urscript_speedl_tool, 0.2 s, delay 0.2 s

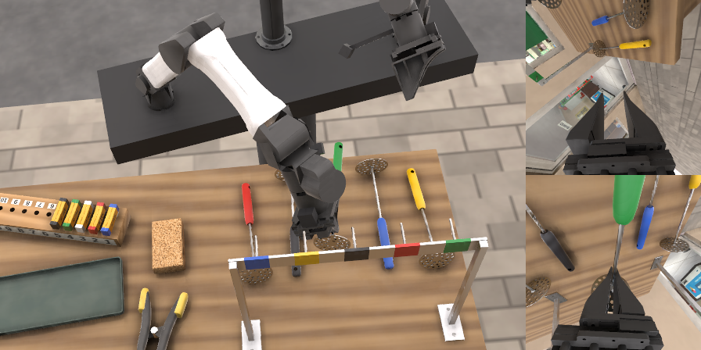R 52 1131 632, 31 88 -36, 92 -37 -12, 4. L 210 1032 870, 31 57 -76, 26 72 64, 32. Camera 1228, -6 83 56, 100 8 0

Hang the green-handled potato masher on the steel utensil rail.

speedl(in_tool([0.029, -0.018, -0.082, 0.08, 0.41, 0.60]), a=5) # right
rq_move(255) # right
speedl(in_tool([0.010, -0.004, 0.007, 0.02, -0.05, 0.08]), a=5) # left
rq_move(146) # left
